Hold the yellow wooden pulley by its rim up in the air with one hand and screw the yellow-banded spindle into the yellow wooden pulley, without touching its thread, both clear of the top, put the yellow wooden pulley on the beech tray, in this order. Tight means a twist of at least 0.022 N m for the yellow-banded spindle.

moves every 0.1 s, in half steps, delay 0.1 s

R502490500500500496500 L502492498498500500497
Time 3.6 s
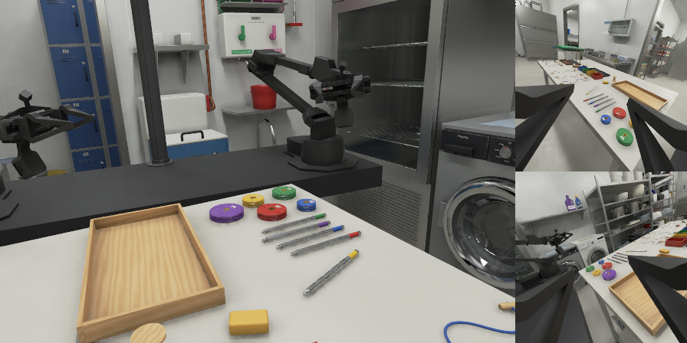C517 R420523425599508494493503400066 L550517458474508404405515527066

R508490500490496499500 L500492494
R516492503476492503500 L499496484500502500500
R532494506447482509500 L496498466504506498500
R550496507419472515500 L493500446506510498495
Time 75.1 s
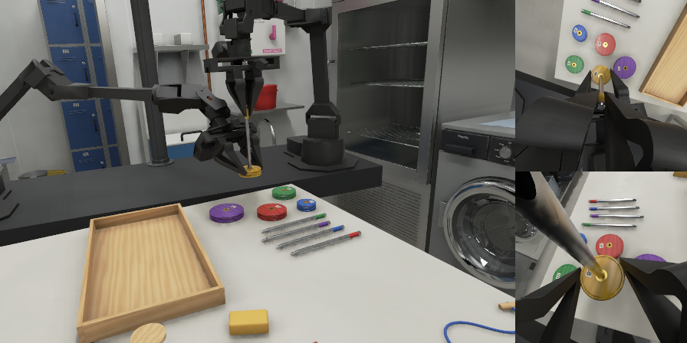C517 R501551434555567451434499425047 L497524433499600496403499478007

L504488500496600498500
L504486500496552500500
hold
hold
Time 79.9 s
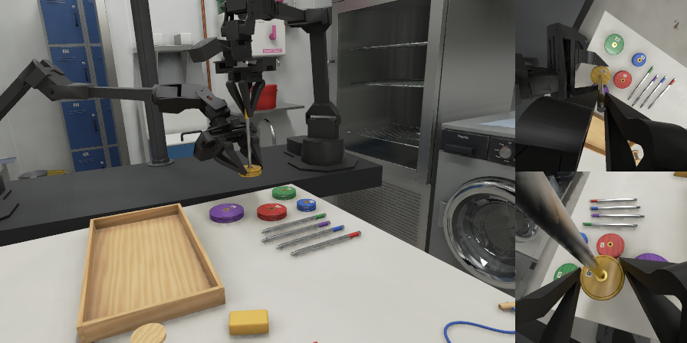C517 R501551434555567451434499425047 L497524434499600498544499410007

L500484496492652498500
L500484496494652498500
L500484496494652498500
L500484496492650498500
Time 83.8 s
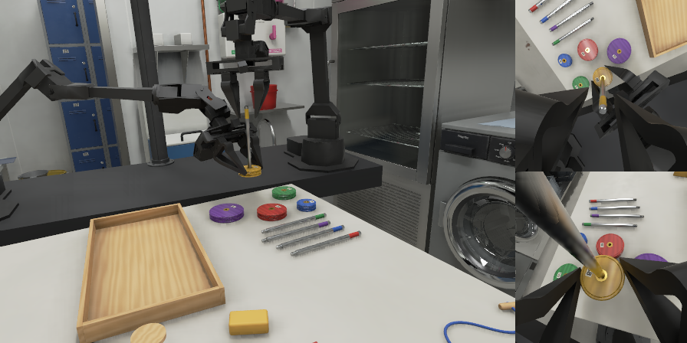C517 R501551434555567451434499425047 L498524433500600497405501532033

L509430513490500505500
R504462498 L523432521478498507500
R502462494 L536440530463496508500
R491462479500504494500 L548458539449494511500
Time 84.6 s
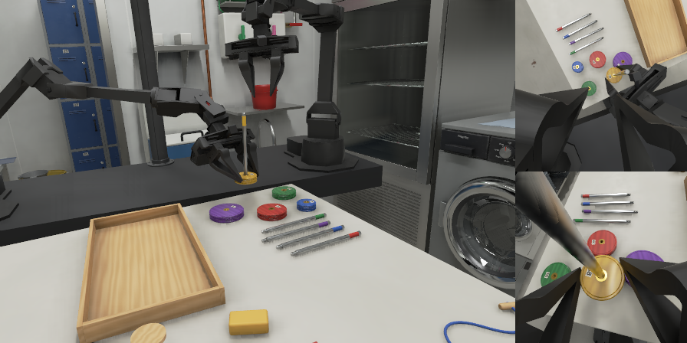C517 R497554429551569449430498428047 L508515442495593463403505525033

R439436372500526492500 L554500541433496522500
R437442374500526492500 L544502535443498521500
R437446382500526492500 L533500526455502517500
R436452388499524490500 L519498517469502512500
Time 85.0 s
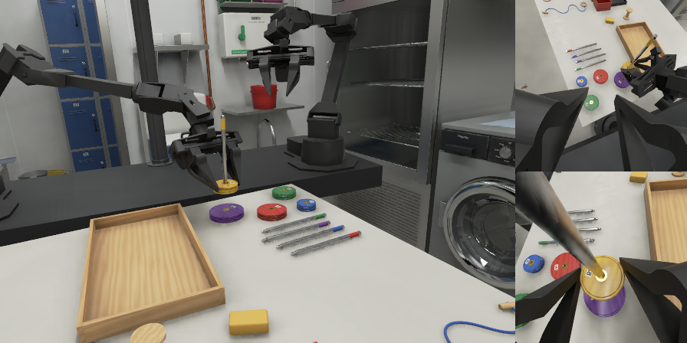C517 R487552409542570443421498439047 L516516448487574434402501520033

R438456390499524490500
R438464388497524490500
R440470386496524492500
R442482387496524492500
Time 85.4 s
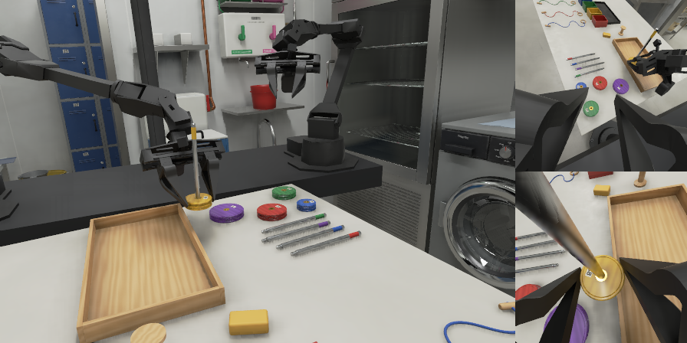C517 R477554392534570437413498451047 L518517450485568428402500521033

R444492389496520492500
R450504399497516490500
R457512413
R470516436496504492500
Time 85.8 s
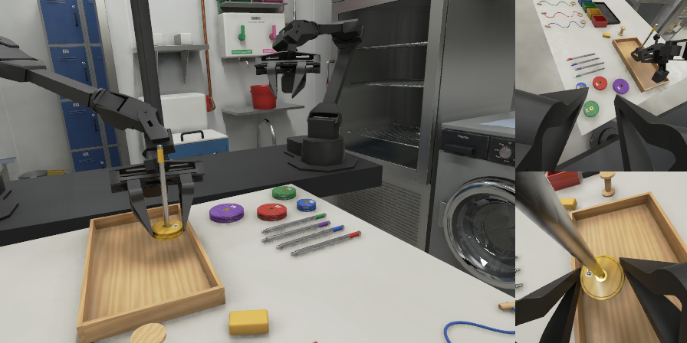C517 R467560375526570434408498462047 L518517450485568428402500521033

R484518459
R495516480
R502518494
R502516498
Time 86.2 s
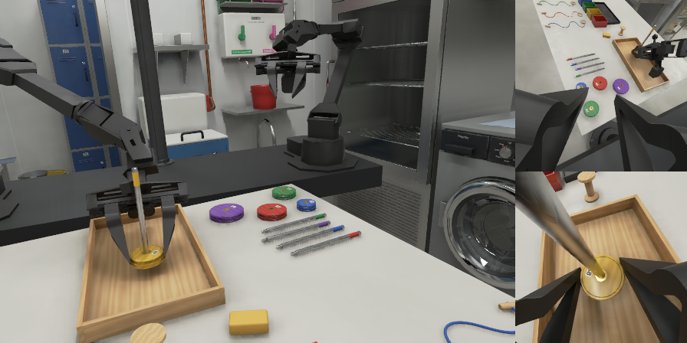C517 R464565369527569433407500463047 L518517450485568428402500521033

R502508498
hold
L500490500
hold
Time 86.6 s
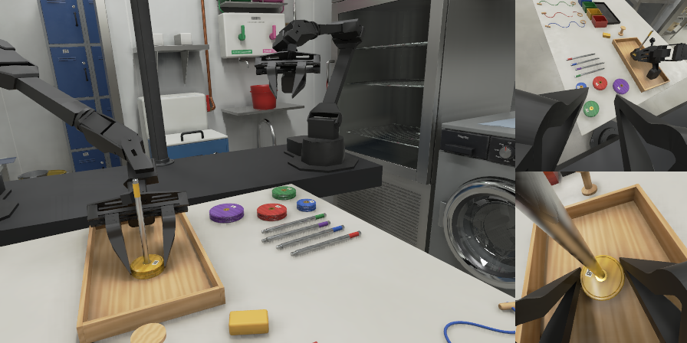C517 R463568369527569433407500463047 L518517450485568428402500521033

hold
R504494498
R504496498
R504500498
hold
R502502500
R502502500
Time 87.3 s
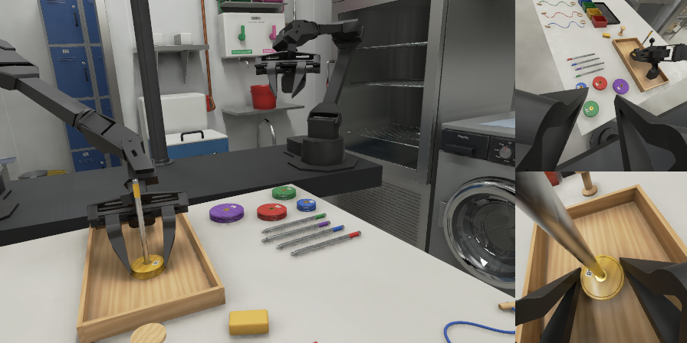C517 R464568368527568432407500463047 L518517450485567428402500521033

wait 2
R502496500
R502490500500498500510
R502488500
hold
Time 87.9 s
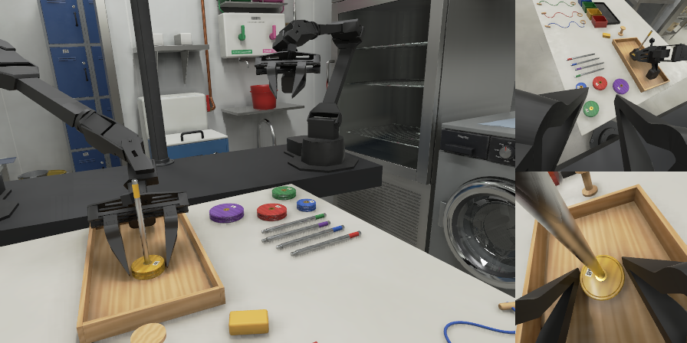C517 R464568369527569433407500462057 L518517450485567428402500521033

R502486498
R502484498498500498508
R502478500
R500468504
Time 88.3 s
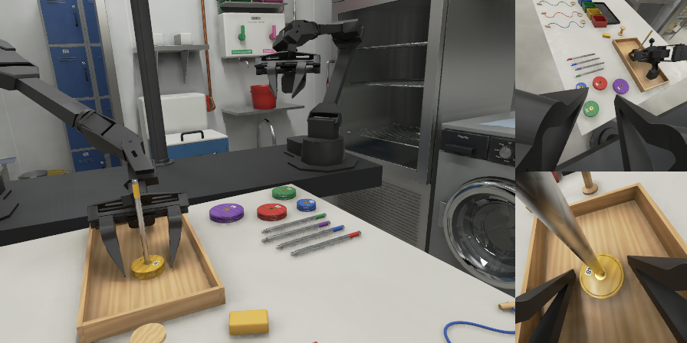C517 R464568369527569433407500462065 L518517450485567428402500521033

R495448512
R493424526
R487392545
R484364565
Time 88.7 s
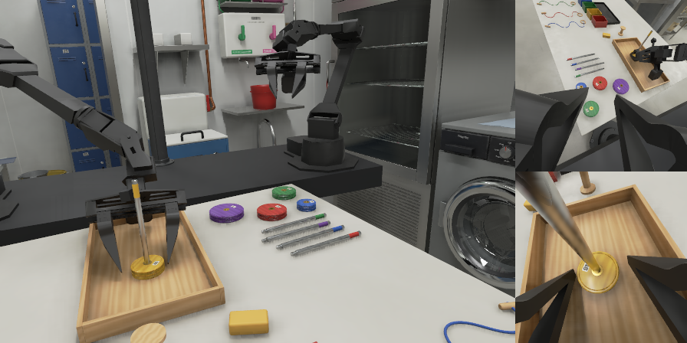C517 R462566370525570433407498462065 L518517450485567428402500521033

R481356579
R479360583498500492500
R478380571
R479402551
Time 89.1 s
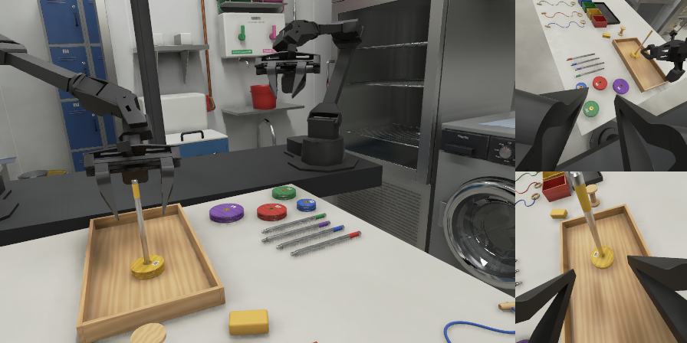C517 R459549382526569433407498462065 L518517450485567428402500521033

R484430527
R489450511
hold
hold
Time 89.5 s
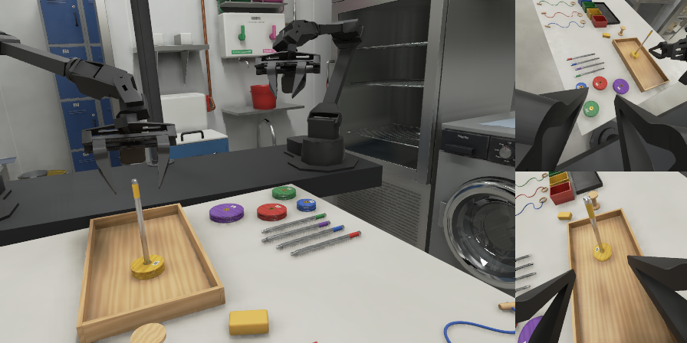C517 R457543387526569433407499463065 L518517450485567428402500521033

hold
L500490500
hold
hold
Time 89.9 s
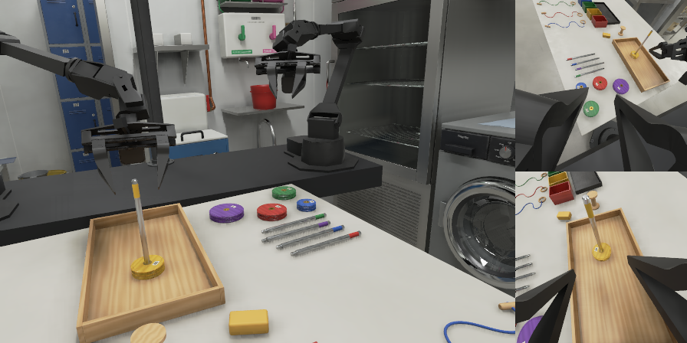C517 R457543387526569433407498463065 L518517450485567428402500521033

hold
hold
hold
hold
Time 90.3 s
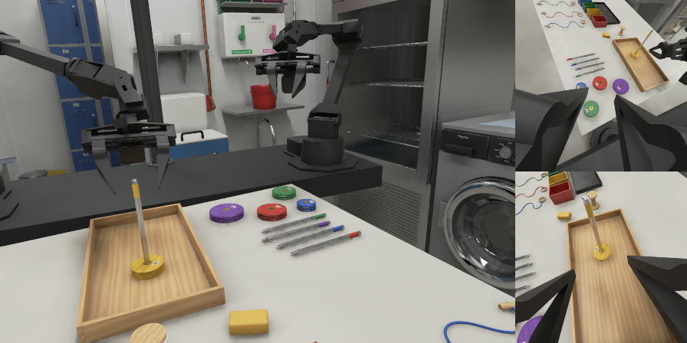C517 R457543387526569433407498463065 L518517450485567428402500521033

done
